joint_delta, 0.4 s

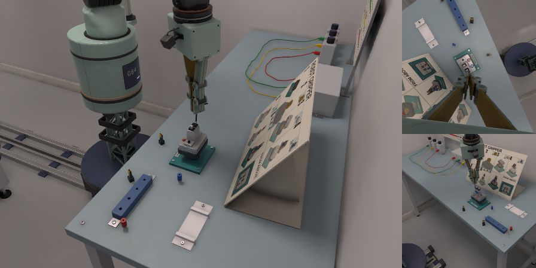R joints 34 33 110 6 37 -92, 633 -381 174, 4 5 -100, -81 59 0, 3. Torso joints 159. Camera 929 -1037 629, -31 73 -61, 91 41 2

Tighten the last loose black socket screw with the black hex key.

R497494515492473865497
